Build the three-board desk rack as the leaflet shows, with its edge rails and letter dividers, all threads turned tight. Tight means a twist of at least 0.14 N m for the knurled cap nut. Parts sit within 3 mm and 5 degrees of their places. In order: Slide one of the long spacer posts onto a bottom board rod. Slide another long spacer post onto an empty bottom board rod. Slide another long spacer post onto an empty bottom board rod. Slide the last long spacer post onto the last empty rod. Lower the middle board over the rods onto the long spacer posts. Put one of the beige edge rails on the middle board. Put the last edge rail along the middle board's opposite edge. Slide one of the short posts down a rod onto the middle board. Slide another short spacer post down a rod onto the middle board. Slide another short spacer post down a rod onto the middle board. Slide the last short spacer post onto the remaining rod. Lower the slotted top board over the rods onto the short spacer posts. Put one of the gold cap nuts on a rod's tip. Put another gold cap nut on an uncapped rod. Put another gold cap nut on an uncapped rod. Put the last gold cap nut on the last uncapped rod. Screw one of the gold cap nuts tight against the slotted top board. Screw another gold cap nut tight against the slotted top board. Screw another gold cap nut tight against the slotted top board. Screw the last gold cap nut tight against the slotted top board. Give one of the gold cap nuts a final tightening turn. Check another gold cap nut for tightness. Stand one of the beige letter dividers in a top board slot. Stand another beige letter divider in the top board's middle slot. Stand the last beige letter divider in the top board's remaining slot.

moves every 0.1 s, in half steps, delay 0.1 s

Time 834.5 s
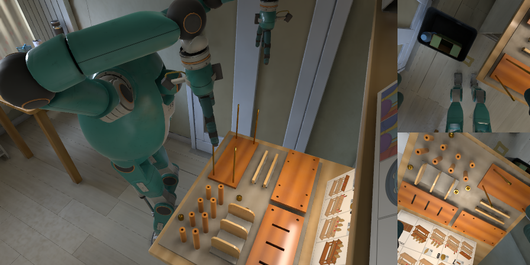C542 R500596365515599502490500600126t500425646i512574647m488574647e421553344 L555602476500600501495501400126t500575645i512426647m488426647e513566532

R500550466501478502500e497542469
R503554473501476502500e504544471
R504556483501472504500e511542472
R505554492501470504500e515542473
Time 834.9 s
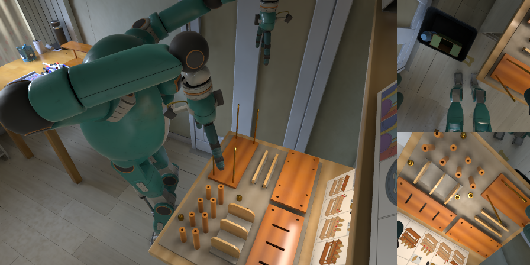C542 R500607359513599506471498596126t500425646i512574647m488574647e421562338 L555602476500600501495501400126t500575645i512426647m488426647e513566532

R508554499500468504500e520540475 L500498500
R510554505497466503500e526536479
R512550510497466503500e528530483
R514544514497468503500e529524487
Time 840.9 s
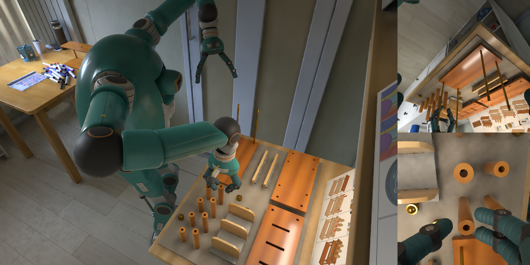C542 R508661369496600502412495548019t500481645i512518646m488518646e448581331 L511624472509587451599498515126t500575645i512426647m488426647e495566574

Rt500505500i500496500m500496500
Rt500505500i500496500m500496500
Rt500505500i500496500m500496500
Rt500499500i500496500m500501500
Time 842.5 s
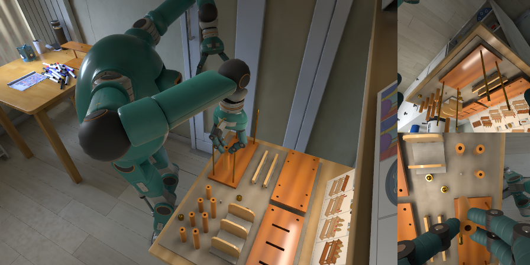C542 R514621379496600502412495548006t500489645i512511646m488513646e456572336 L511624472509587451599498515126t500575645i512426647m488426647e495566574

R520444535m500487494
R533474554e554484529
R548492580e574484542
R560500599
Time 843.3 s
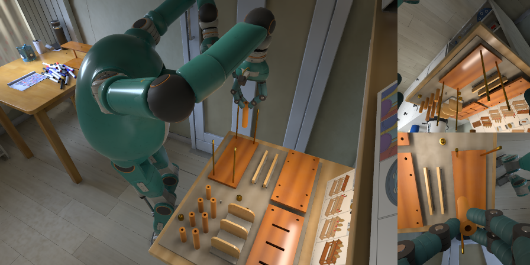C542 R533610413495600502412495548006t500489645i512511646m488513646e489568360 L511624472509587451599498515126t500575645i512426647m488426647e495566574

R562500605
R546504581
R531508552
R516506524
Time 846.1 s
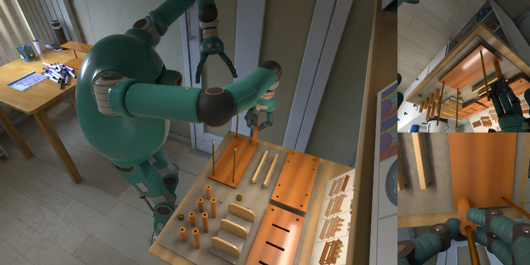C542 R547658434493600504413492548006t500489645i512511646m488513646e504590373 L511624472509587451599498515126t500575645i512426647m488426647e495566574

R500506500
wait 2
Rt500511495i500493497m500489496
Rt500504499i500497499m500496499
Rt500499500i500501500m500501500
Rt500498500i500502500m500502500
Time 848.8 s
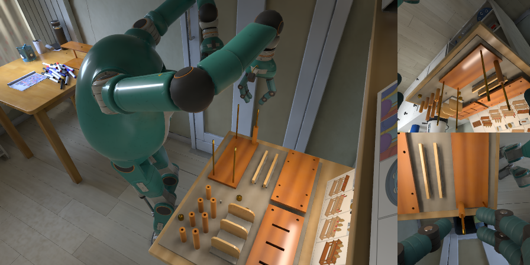C542 R535617414495600503413494548026t500478645i512521646m488521646e486571355 L511624472509587451599498515126t500575645i512426647m488426647e495567574

R445552408
R445556408
R445558408498498501500
R443558406
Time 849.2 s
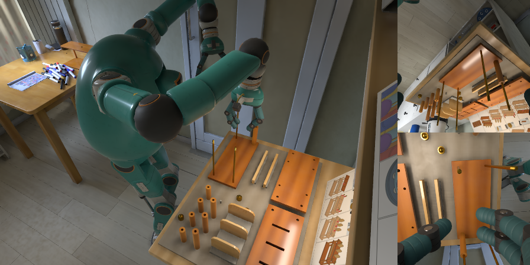C542 R523628394495600503412494548026t500478645i512521646m488521646e468576340 L511624472509587451599498515126t500575645i512426647m488426647e495567574

R443556408
R445556408
R445556408499500498500
R445556408
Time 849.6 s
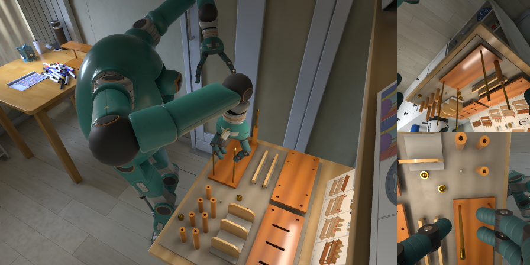C542 R512640374495600503412494547026t500478645i512521646m488521646e448577332 L511624472509587451599498515126t500575645i512426647m488426647e495567574

R447554413
R463550437
R479542463498500501500
R492526484
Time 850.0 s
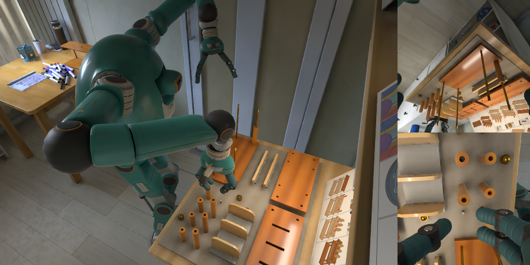C542 R502651358495600503412494547026t500478645i512521646m488521646e436577330 L511624472509587451599498515126t500575645i512426647m488426647e495566574

hold
hold
hold
R501518502
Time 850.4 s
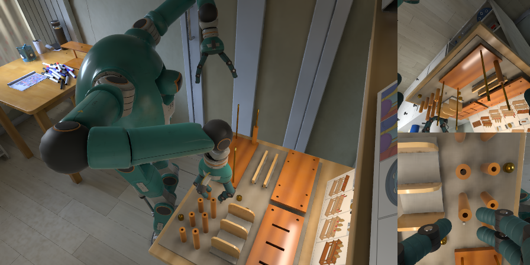C542 R502653357495600503412495547026t500478645i512521646m488521646e435577330 L511624472509587451599498515126t500575645i512426647m488426647e495566574

R501534502
R498538501
R500530500
R500520500
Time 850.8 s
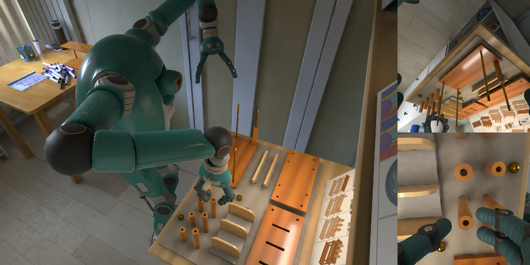C542 R502660357495600503412495547026t500478645i512521646m488521646e437578330 L511624472509587451599498515126t500575645i512426647m488426647e495566574

hold
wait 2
Rt500504500i500496500m500496500
hold
Rt500504500i500496500
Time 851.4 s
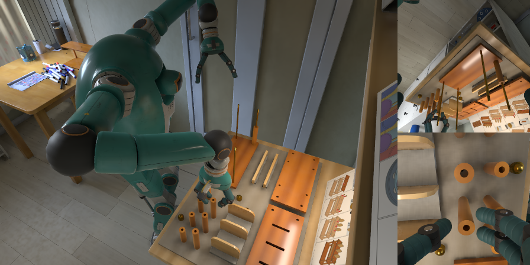C542 R502662357495600503412495547023t500480645i512520646m488520646e438579330 L511624472509587451599498515126t500575645i512426647m488426647e495566574

Rt500504500i500496500m500496500
Rt500504500i500496500m500496500
Rt500504500i500496500m500496500
Rt500504500i500496500m500496500
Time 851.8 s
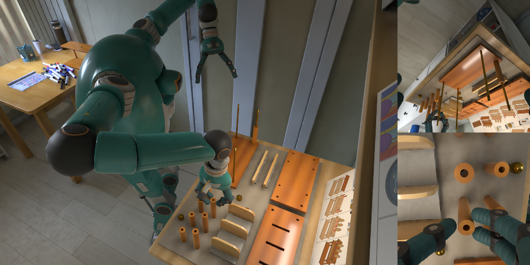C542 R502661357495600503412495547013t500485645i512515646m488515646e438579330 L511624472509587451599498515126t500575645i512426647m488426647e495566574

Rt500504500i500496500m500496500
Rt500501500i500501500m500501500
Rt500506497i500496498m500496498
Rt500512494i500491496m500491496
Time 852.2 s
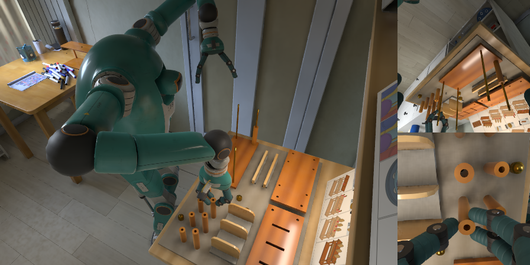C542 R502661357495600503412495547010t500487645i512514646m488514646e438579330 L511624472509587451599498515126t500575645i512426647m488426647e495566574

Rt500516492i500487495m500487495
R501488502
R501464502
R505438513
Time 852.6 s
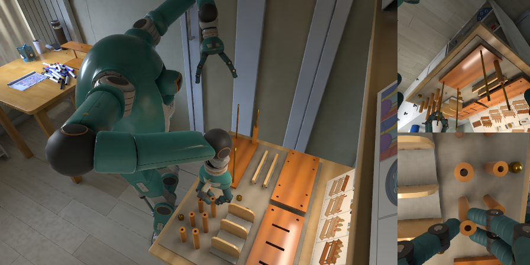C542 R502658357495600503412495547006t500489644i512512646m488513646e437578330 L511624472509587451599498515126t500575645i512426647m488426647e495566574

R512418536
R520410559
R528416577501502502500e550492508
R532422588e567490513
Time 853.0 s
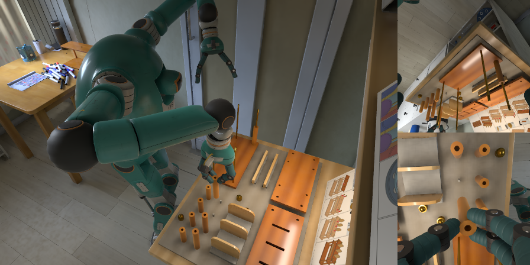C542 R505640369495600502412495548006t500489644i512512646m488513646e442576331 L511624472509587451599498515126t500575645i512426647m488426647e495566574

R531424591503500501500e576486518
R531428591e580486525
R531424591e581478533
R531424593501500502500
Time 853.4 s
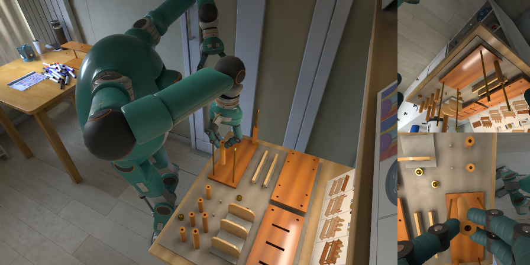C542 R512624388495600503412495548006t500489644i512511646m488513646e458573336 L511624472510587451599498515126t500575645i512426647m488426647e495566574

R531430593
R533440597503500501500
R536458604
R539478612
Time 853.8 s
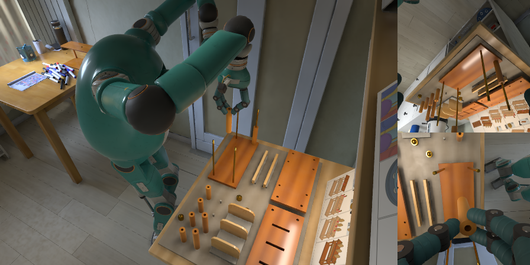C542 R519611409494600503412493548006t500489644i512511646m488513646e477568349 L511624472509587451599498515126t500575645i512426647m488426647e495566574

R539494613501500502500
R540502615e574486587
R540506611
R532508595
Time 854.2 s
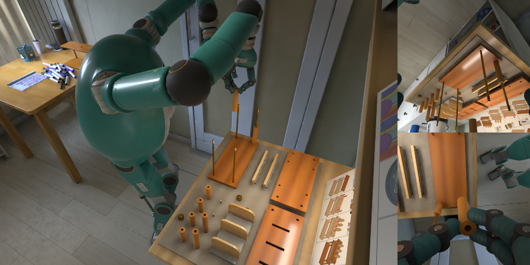C542 R527611434493600503413492548006t500489644i512511646m488513646e493565367 L511624472509587451599498515126t500575645i512426647m488426647e495566574

R521512567
R512510536
R505506513
hold
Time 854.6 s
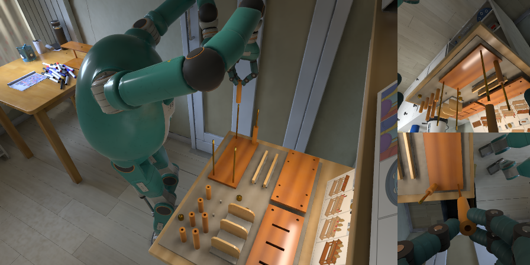C542 R530613443493600503413493548006t500489644i512511646m488513646e498565376 L511624472509587451599498515126t500575645i512426647m488426647e495566574

hold
hold
R502508499
R502516499
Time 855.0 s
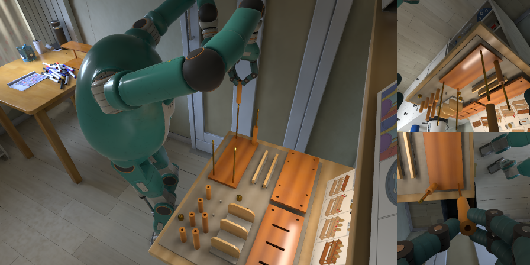C542 R530613443494600504412493548006t500489644i512511646m488513646e498566375 L511624472509587451599498515126t500575645i512426647m488426647e495566574

R502520499498500501500
R500516500
R498510501
hold
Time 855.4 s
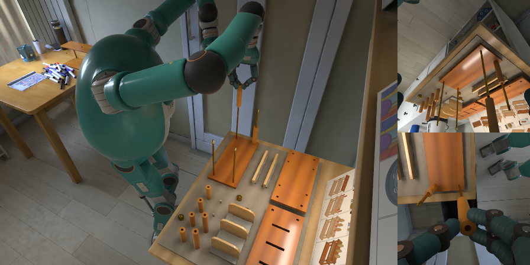C542 R530617443493600503412493548006t500489644i512511646m488513646e499567375 L511624472509587451599498515126t500575645i512426647m488426647e495566574

hold
hold
R502532499
R502566499
R500592500
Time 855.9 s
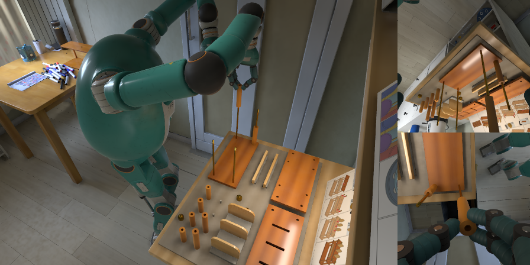C542 R530621443493600503413493548006t500489644i512511646m488513646e500570374 L511624472509587451599498515126t500575645i512426647m488426647e495566574

R500598500
R499602498t500513494m500488495
R500600500
R500596500
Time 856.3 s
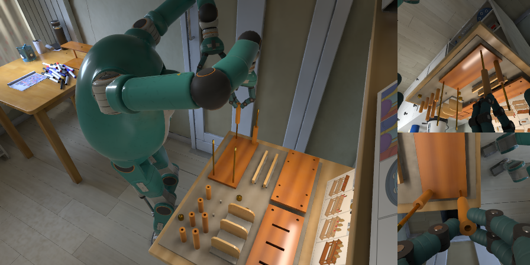C542 R530642443493600503412493548006t500489644i512511646m488513646e503581373 L511624472509587451599498515126t500575645i512426647m488426647e495566574

R500586500
R500562500
R500534500
R500514500
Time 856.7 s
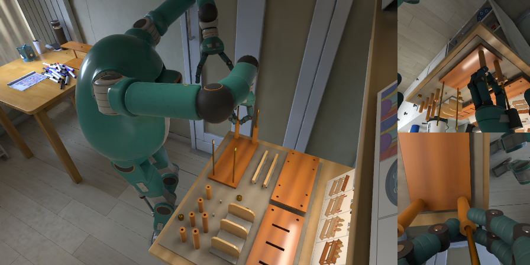C542 R530658443493600503413493548006t500489644i512511646m488512646e504588373 L511624472509587451599498515126t500575645i512426647m488426647e495566574

hold
hold
hold
Rt500510496i500492497m500491497
Rt500503499i500497499m500497499
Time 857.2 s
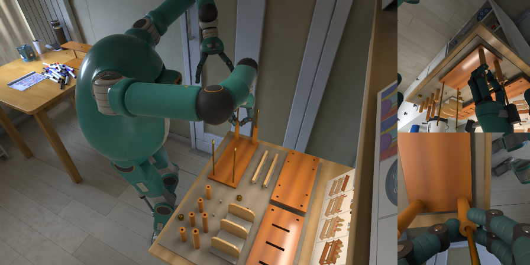C542 R530658443494600503412493548007t500488644i512512646m488513646e504588373 L511624472509587451599498515126t500575645i512426647m488426647e495566574

Rt500499500i500501500m500501500
Rt500498500i500502500m500502500
Rt500497500i500503500m500503500
Rt500496500i500504500m500504500
Rt500493500i500507500m500507500
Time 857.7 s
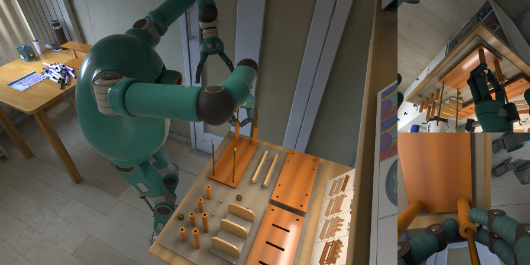C542 R530659443493600503413493548013t500485645i512515646m488516646e504588373 L511624472509587451599498515126t500575645i512426647m488426647e495566574

Rt500494501i500507501m500507501
Rt500495501i500505501m500503501
hold
R500494500
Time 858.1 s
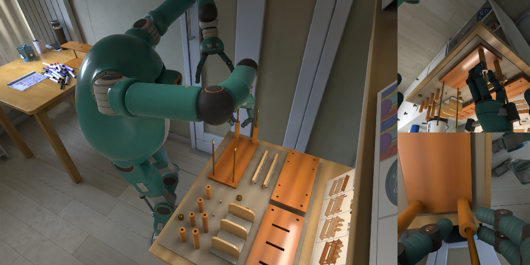C542 R530659443493600503413493548025t500479645i512521647m488521647e504588373 L511624472509587451599498515126t500575645i512426647m488426647e495566574

R500464500e496474500
R500428500
R500396500
R499380498
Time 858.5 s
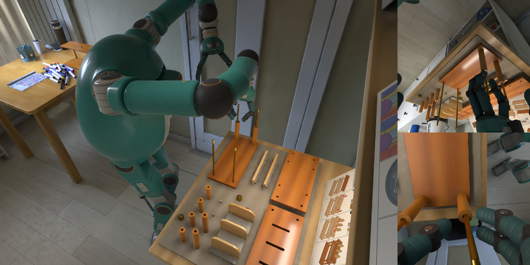C542 R530645443494600503412493548026t500478646i512521647m488521647e503580373 L511624472509587451599498515126t500575645i512426647m488426647e495566574

R496376489
R489388472
R476428437500500500500
R464464400
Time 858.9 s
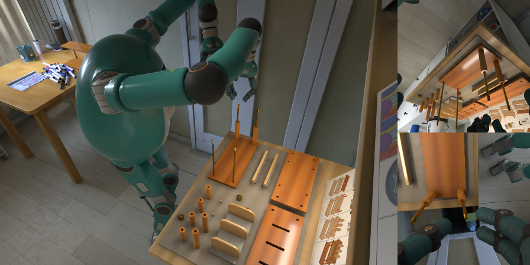C542 R528623436494600503412493548026t500478646i512521647m488521647e496570368 L511624472509587451599498515126t500575645i512426647m488426647e495566574

R456490380
R453498377e411500408
R453500379
R455500378497500499500
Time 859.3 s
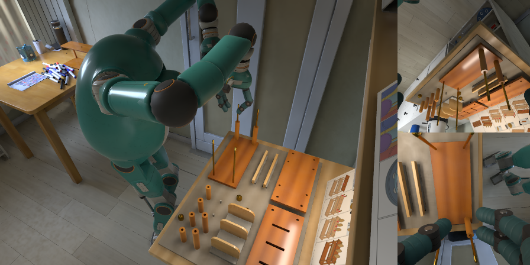C542 R518621410494600503413493548026t500478646i512521647m488521647e477571347 L511624472509587451599498515126t500575645i512426647m488426647e495566574

R455502378
R454500376
R454500376
R454502376
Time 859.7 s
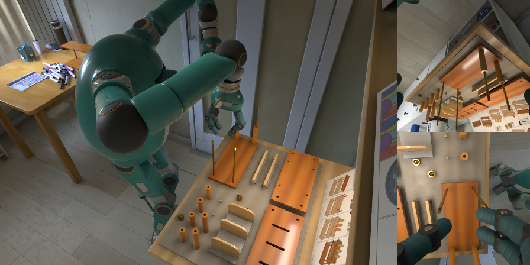C542 R509621383495600503412494548026t500478646i512521647m488521647e453573335 L511624472509587451599498515126t500575645i512426647m488426647e495566574

R455506378499500498500
R456516380
R463546398497500499500
R470580415
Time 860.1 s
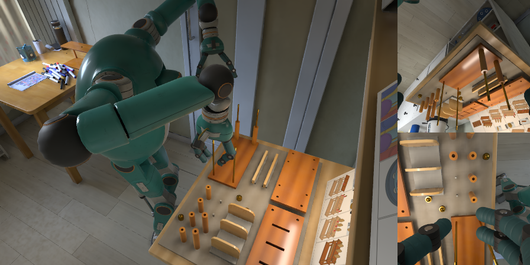C542 R500626359495600503413494548026t500478646i512521647m488521647e432574331 L511624472509587451599498515126t500575645i512426647m488426647e495566574

R476604432
R478612444
R486596463
R491572478
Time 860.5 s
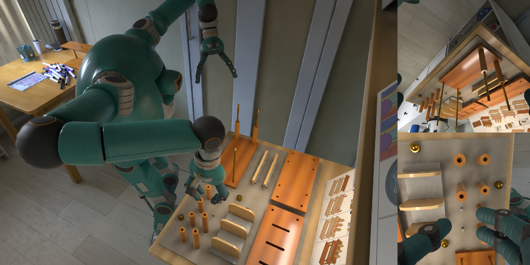C542 R495648347495600503412494548026t500478646i512521647m488521647e426575331 L511624472509587451599498515126t500575645i512426647m488426647e495566574

R496540489
hold
R500500500
hold
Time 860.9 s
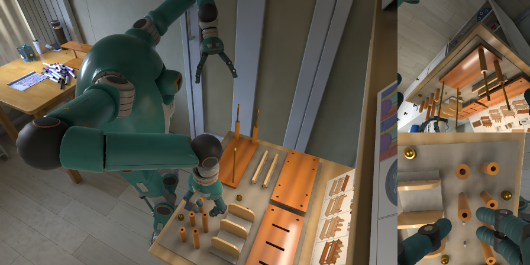C542 R495653345495600503412494548026t500478646i512521647m488521647e426575331 L511624472509587451599498515126t500575645i512426647m488426647e495566574

R501502502
R501518502
R500534500
R500538500
R500532500
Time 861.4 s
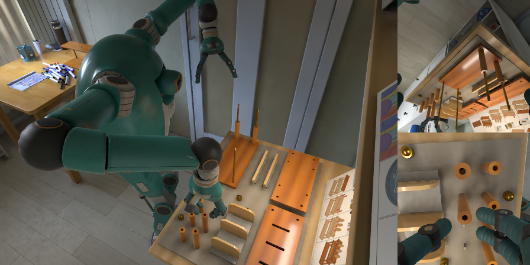C542 R495658345495600503412494548026t500478646i512521647m488521647e428576331 L511624472509587451599498515126t500575645i512426647m488426647e495566574

R500518500
R500506500
hold
hold
